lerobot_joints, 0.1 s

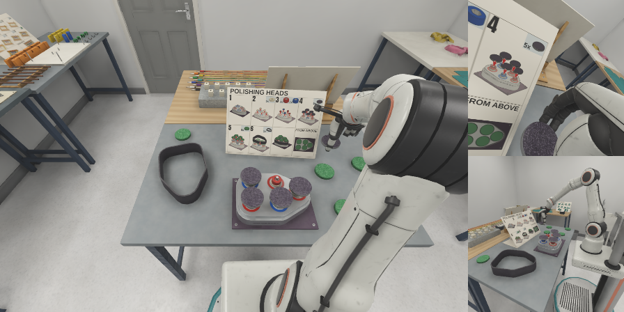R joints 27 14 109 -17 23 11, 622 -279 121, 2 0 -100, 83 -56 1, 69, tips 21 21 177, 34 111 178, 8 110 178, -14 59 80, -31 59 72. Torso joints 528. Base. Camera 20 153 713, 66 -2 -75, -3 -100 0
{"j1.pos": 27.0, "j2.pos": 13.9, "j3.pos": 109.3, "j4.pos": -17.2, "j5.pos": 22.6, "j6.pos": 11.1, "grip.pos": 51, "thumb_x.pos": 21.2, "thumb_y.pos": 20.5, "thumb_z.pos": 176.8, "index_x.pos": 34.2, "index_y.pos": 111.4, "index_z.pos": 178.3, "middle_x.pos": 8.3, "middle_y.pos": 110.1, "middle_z.pos": 178.0, "ring_x.pos": -14.1, "ring_y.pos": 59.3, "ring_z.pos": 79.8, "little_x.pos": -31.1, "little_y.pos": 59.3, "little_z.pos": 72.1, "t1.pos": 528.2, "forward.pos": 0.0, "left.pos": 0.0, "turn_left.pos": 0.0}

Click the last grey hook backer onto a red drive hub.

{"j1.pos": 23.6, "j2.pos": 6.3, "j3.pos": 116.6, "j4.pos": -29.5, "j5.pos": 26.2, "j6.pos": 26.3, "grip.pos": 40, "thumb_x.pos": 25.3, "thumb_y.pos": 64.8, "thumb_z.pos": 165.7, "index_x.pos": 32.0, "index_y.pos": 87.5, "index_z.pos": 174.3, "middle_x.pos": 7.8, "middle_y.pos": 87.5, "middle_z.pos": 172.0, "ring_x.pos": -14.3, "ring_y.pos": 60.7, "ring_z.pos": 79.0, "little_x.pos": -30.5, "little_y.pos": 59.3, "little_z.pos": 71.8, "t1.pos": 528.2, "forward.pos": -0.1, "left.pos": -0.1, "turn_left.pos": 0.0}
